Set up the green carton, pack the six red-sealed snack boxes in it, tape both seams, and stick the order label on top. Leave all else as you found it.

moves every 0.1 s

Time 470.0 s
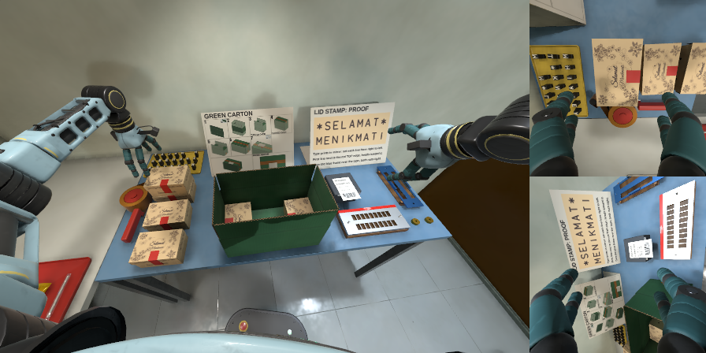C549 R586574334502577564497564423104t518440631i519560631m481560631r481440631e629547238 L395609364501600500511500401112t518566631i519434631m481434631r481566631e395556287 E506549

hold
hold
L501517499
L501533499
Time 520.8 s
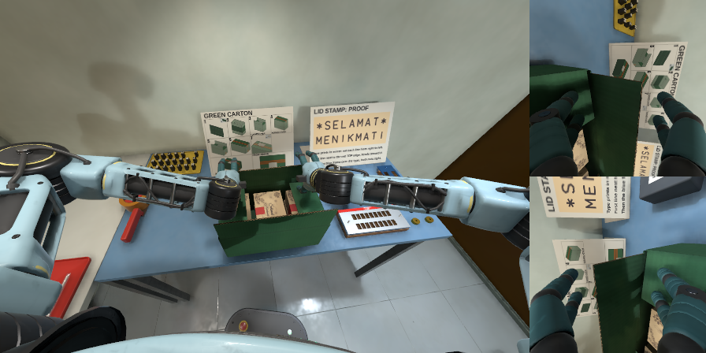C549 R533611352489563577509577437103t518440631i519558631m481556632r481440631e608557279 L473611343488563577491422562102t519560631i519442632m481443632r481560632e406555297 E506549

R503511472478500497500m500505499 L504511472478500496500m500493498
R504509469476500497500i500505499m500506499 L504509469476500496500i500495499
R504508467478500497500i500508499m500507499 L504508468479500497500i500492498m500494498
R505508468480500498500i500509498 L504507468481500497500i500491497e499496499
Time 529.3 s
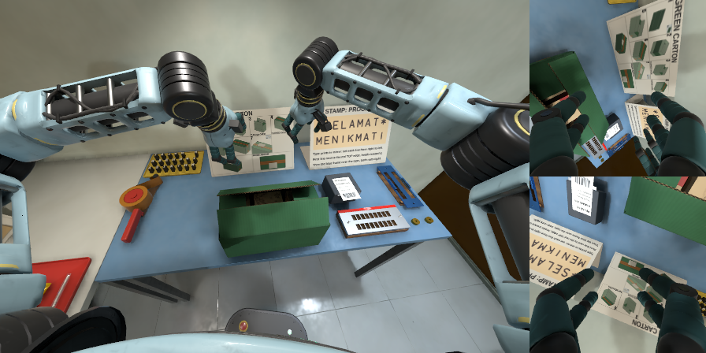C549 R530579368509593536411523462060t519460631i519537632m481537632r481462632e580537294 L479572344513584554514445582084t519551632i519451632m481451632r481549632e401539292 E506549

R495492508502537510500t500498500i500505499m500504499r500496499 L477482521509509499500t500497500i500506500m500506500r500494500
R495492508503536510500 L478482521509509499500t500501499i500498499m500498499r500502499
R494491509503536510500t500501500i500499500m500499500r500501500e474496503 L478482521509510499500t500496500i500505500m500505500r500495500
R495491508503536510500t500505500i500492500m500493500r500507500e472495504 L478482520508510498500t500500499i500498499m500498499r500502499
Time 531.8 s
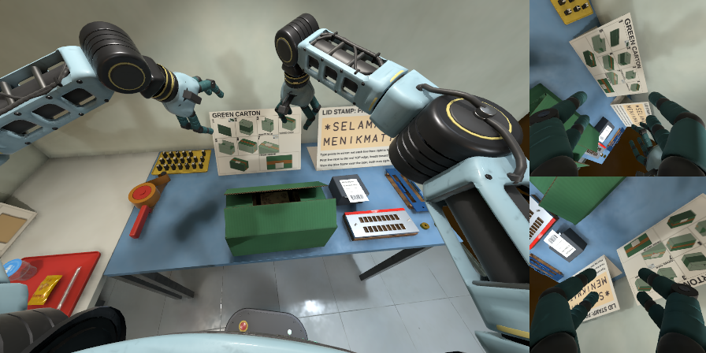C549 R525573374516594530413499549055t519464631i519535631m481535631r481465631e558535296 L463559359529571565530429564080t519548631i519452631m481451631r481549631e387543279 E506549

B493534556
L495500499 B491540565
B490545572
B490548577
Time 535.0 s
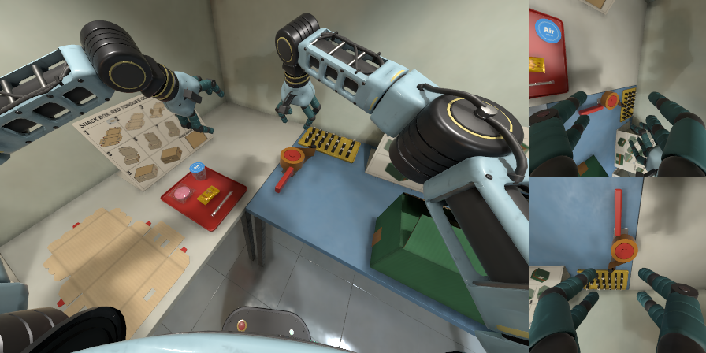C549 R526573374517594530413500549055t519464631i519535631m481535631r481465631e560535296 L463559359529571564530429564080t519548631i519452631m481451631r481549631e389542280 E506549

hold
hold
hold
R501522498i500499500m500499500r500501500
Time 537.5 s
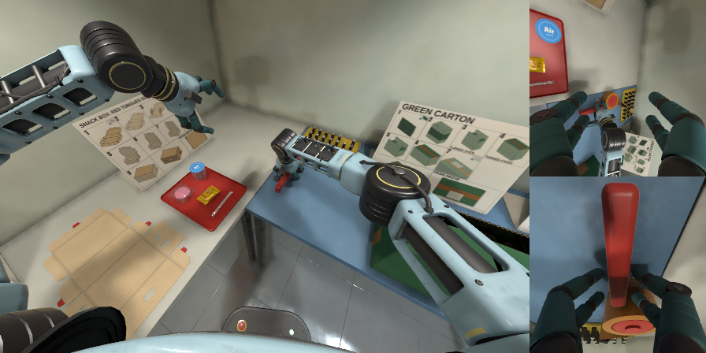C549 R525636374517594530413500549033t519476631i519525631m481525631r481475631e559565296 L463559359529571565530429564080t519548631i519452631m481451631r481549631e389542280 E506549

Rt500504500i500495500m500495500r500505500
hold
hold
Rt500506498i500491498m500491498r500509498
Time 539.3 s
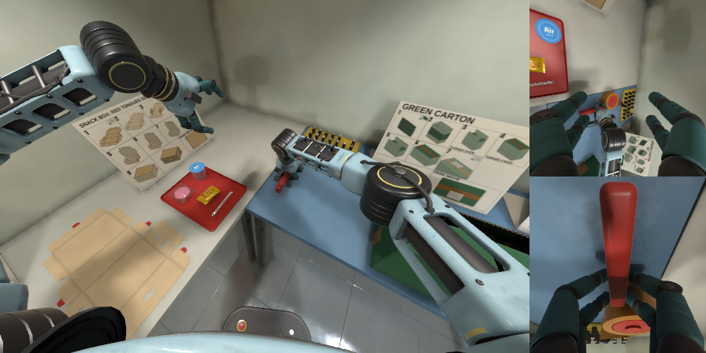C549 R526636374517594530413500549016t519484630i519516630m481516630r481484630e559565296 L463559359529571565530429564080t519548631i519452631m481451631r481549631e389542279 E506549

hold
R500488497502500499500
R499476494503500498500
R498458493504500498500e515477504
R497444492e515470504
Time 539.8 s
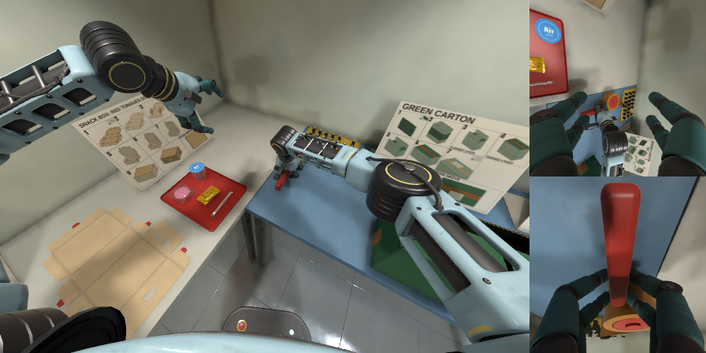C549 R525630373518593532413500549016t519485629i519516630m481516631r481484630e563562296 L463559359529571564530429564080t519548631i519452631m481451631r481549631e389542279 E506549

R497432492e513464503
R498426491
R501424491503500499500
R505425490505499498500
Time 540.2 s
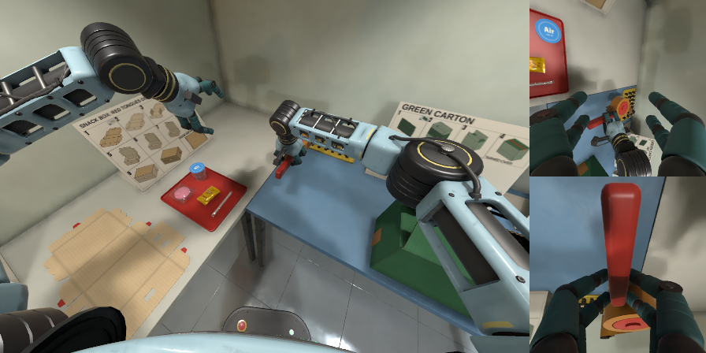C549 R524609371518593533413500549016t519485629i519516630m481516631r481484630e568551297 L463559359529571564530429564080t519548631i519452631m481451631r481549631e389542279 E506549

R512427489509498496500
R520429487512497495500e531466490
R528432486516495493500e537465486
R535435484519494492500
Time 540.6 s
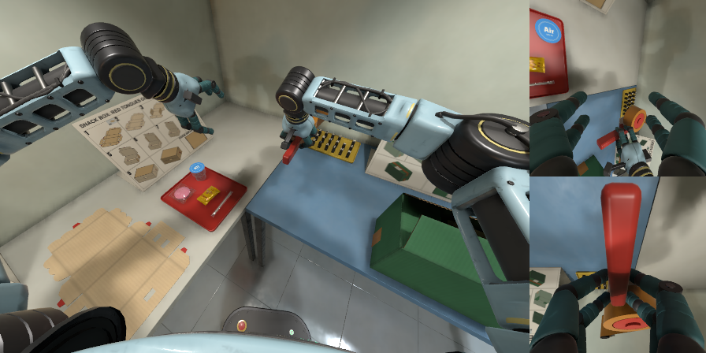C549 R529586367521587544411498546016t519485629i519516630m481516631r481484630e578540295 L463559359529571564530429564080t519548631i519452631m481451631r481549631e389542279 E506549

R539437484521494491500t500517493m500469482
R542438483522494491500
R542438483522494490500
R543438483522493490500
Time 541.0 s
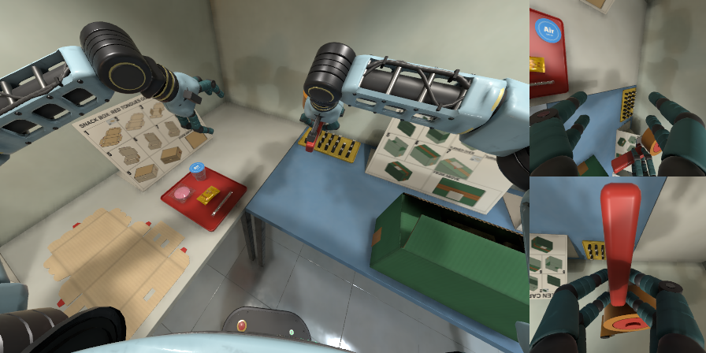C549 R542566363524572565408497538016t519485629i519516630m481516631r481484630e593531286 L463559359529571564530429564080t519548631i519452631m481451631r481549631e389542279 E506549

R542438483522493490500e541485464
R542438483522493491500e540489461
R542438483523494491500e538493460
R540441484522494491500e535499461
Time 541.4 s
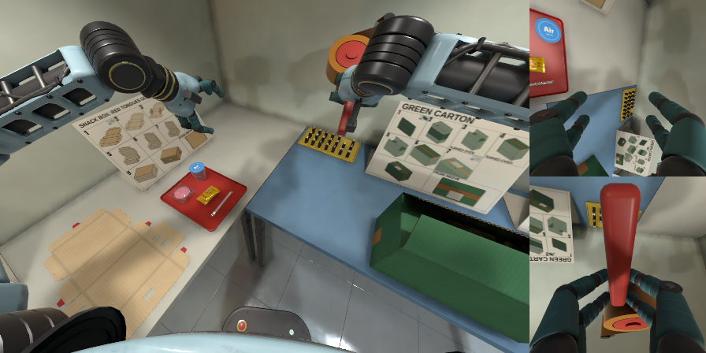C549 R556545359524552582404498530016t519485629i519516630m481516631r481484630e607527274 L463559359529571564530429564080t519548631i519452631m481451631r481549631e389542280 E506549

R529458488516496493500e524501472
R516476493
R505491497
hold
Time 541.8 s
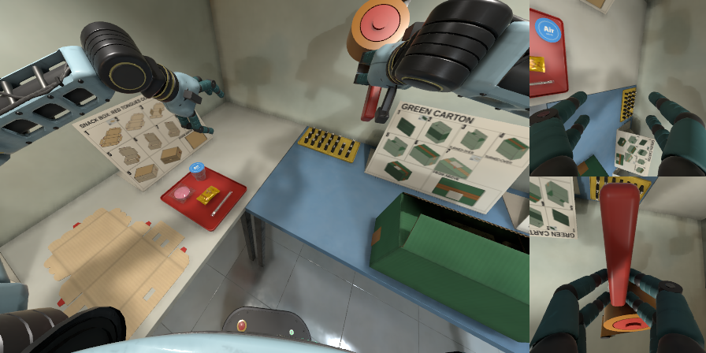C549 R563535357524539589403500526016t519485629i519516630m481516631r481484630e613528267 L463559359529571565530429564080t519548631i519452631m481451631r481549631e388542280 E506549

hold
hold
R500498497502500500500
B499499500
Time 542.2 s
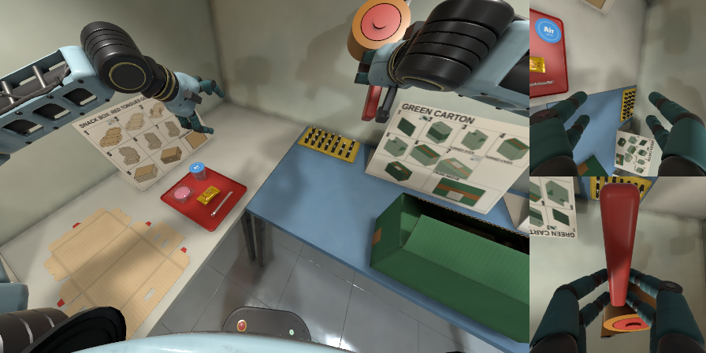C549 R563534357524539589403500526016t519485629i519516630m481516631r481484630e613527267 L463559359529571565530429564080t519548631i519452631m481451631r481549631e389542280 E506549

B494495498
B483488495
R502498496 B471480491
B461472487
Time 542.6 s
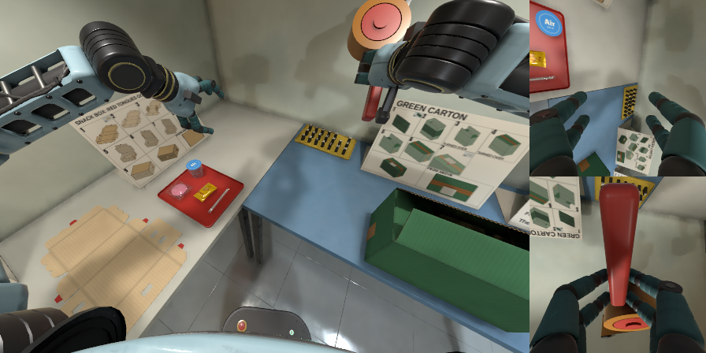C550 R563535356524539589403501526016t519485629i519516630m481516631r481485630e615527264 L464560358529571564530429564080t519548631i519452631m481451631r481549631e390542277 E506549

B453467484
B449464483
B448464484
B452466485
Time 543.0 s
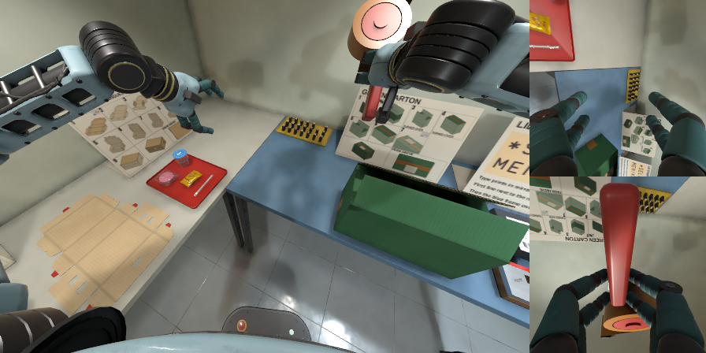C549 R563534357524538589403500526016t519485629i519516630m481516631r481485630e613528267 L463559359529571565530429564080t519548631i519452631m481451631r481549631e388542280 E506549

B458470486
B467477489
B478485493
B490493497
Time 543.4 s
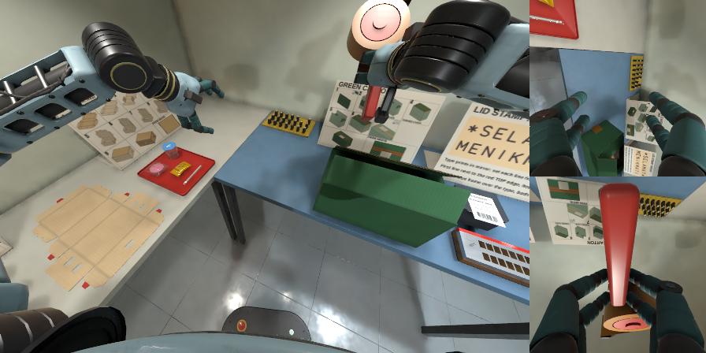C549 R563535357524538589403500526016t519485629i519516630m481516631r481484630e612528269 L463559360529571565530429564080t519548631i519452631m481451631r481549631e387543281 E506549

hold
hold
Rt500516493m500468481r500529484
hold
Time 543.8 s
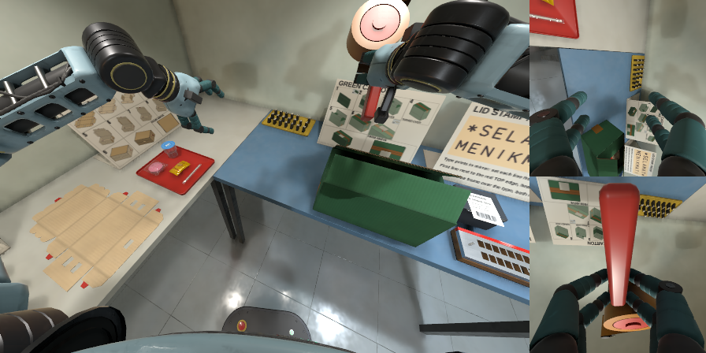C549 R563535357524539589403500526016t519485629i519516630m481516631r481484630e614528266 L463559359529571564530429564080t519548631i519452631m481451631r481549631e389542279 E506549

hold
hold
hold
hold
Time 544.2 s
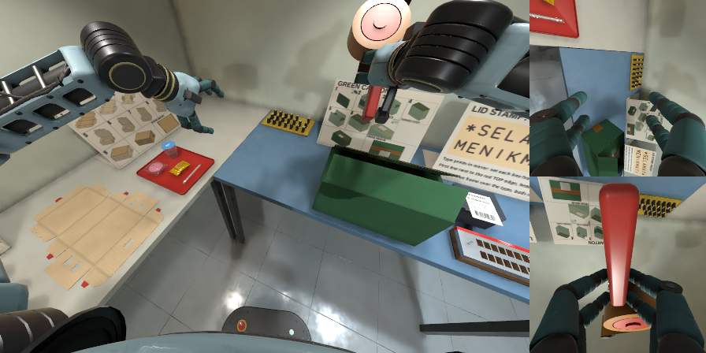C549 R563535357524538589403500526016t519484629i519516630m481516631r481484630e613528267 L463559359529571565530429564080t519548631i519452631m481451631r481549631e389542280 E506549

hold
hold
hold
R513497491505504511500 L512501497497499498500t500501501i500499501m500499500
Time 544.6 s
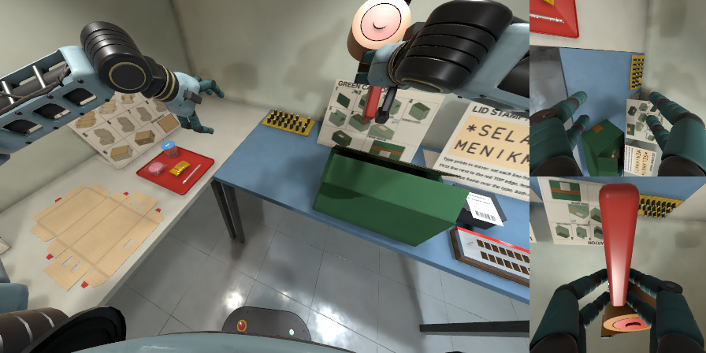C549 R563535357524538589403500526016t519484629i519516630m481516631r481484630e613528267 L463559359529571565530429564080t519548631i519452631m481451631r481549631e389542280 E506549

R525496486508508522500 L524503497495498496500r500501500
R537495481511511531500 L535504496493498494500t500501500i500499500
R541495479512512534500 L540503495492498494500t500501500i500498500m500498500
R541495478512512534500 L540503494492498493500i500499500r500501500
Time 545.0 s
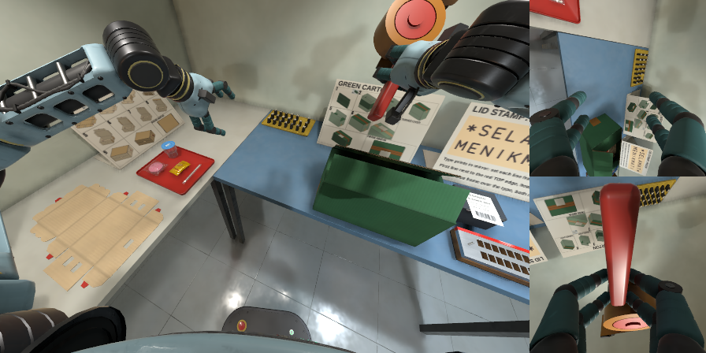C549 R573534352522537590411470534016t519484629i519516630m481516631r481484630e620533259 L472560359532573560525432569083t519550631i519450631m481451631r481550631e393542285 E506549

R539495478512512534500 L539504495491497493500t500502500i500498500m500498500r500502500
R538496479511512534500 L537505495492497493500
R538497479511512534500 L537505495492497493500m500498500
R539498479511511534500 L537504495492498493500i500499500m500499500e525497518
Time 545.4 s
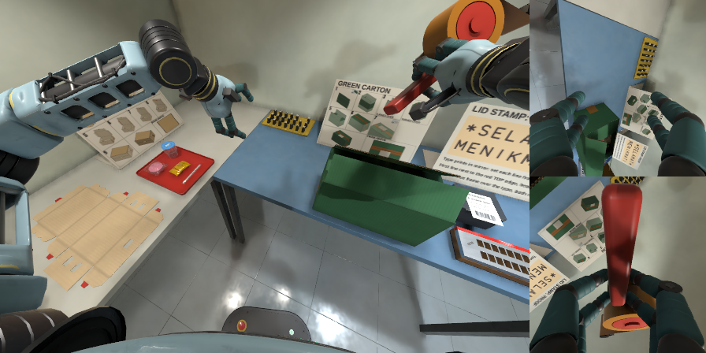C549 R586533346520535591435435539016t519484629i519516630m481516630r481484630e627540246 L485562358535576554517438576086t519551631i519449631m481449631r481551631e401541292 E506549

R539498478511511534500 L538504495492498493500t500501500i500498500m500498500r500502500e526496517
R539499478511511534500 L537503495492498493500m500499500
R539500478510511534500 L537504495492497493500t500502500m500498500
R538501479510511534500 L537504495492497493500
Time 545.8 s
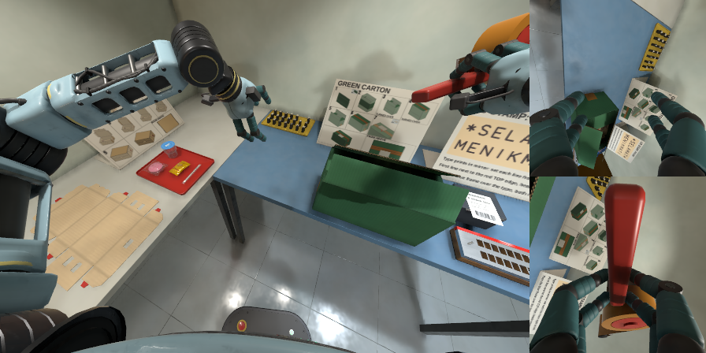C549 R599533339518532593472411536016t519484629i519516630m481515630r481483630e629547232 L498563357540578548511445583088t519552631i519448631m481448631r481552632e409540298 E506549

R538502479510510534500 L537504496492497493500t500502500i500498500r500502500
R538504479510510534500 L537504496492498493500
R538505479509510534500e494519464 L537504495492498493500m500498500
R538507479509510534500e493520467 L537504495492498493500
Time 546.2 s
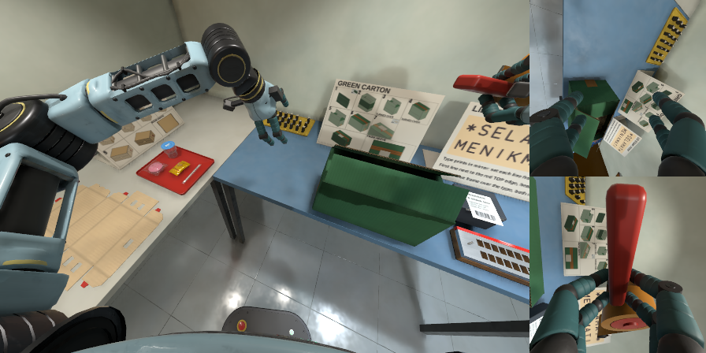C549 R612534333517530594514405528016t519484629i519516630m481515630r481483630e628552218 L511565356545580541504452588091t519554631i519446631m481447631r481554632e418540303 E506549

R538508479509509534500e491520470 L536504495492497493500t500501500i500499500r500501500
R538510479509509534500e490520470 L536504495492497493500
R538511478509509534500 L536504495492497493500t500502500i500498500m500499500r500502500
R538513478508509534500 L536505495492497493500
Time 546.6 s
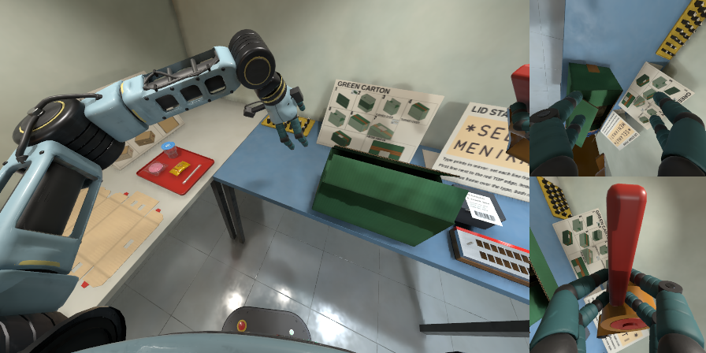C549 R625538327515528595553417516016t519484629i519516630m481515630r481483630e625560208 L524567355549580535498461592093t519555631i519445631m481445631r481555632e428542306 E506549

R538513478508509534500 L536505496492497493500t500502500i500498500m500498500
R538515479508509534500 L536504496492498493500
R538516479508508535500e489517483 L537504495492498493500r500501500e531503503
R538518479508508535500e489517486 L537504495492498493500i500499500
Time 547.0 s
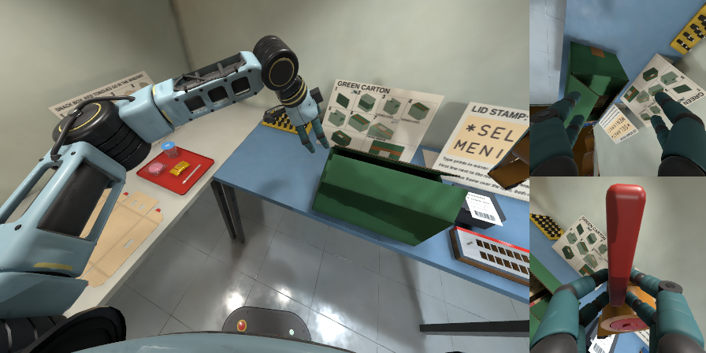C549 R638544321513525596583444503016t519484629i519516630m481515630r481483630e621565200 L536569354554579528493471595097t519557631i519443631m481443631r481556632e438543308 E506549

R538520479507508535500e490517489 L537504495492497493500t500501500i500499500m500499500r500502500
R538521479507508535500t500516494m500470482r500531483 L536504495492497493500
R537523479507507535500 L536504495492497493500t500502500i500498500m500498500
R537523479507507536500 L536504495493497493500i500499500
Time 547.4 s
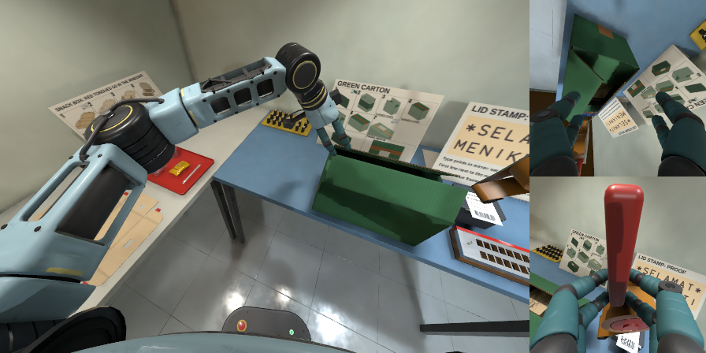C549 R651551314511523597598483493016t519484630i519516630m481515630r481483630e618570197 L549570353559577522488481597099t519558631i519442631m481442631r481558632e448544308 E506549

R537525479507507536500 L537504496493497492500i500498500r500501500
R538526479507507536500e496514502 L537504496492497492500i500499500
R538527479506507536500r500532482 L536505495492497493500t500501500i500499500m500499500r500502500
R538528479506506537500 L533505495493497493500
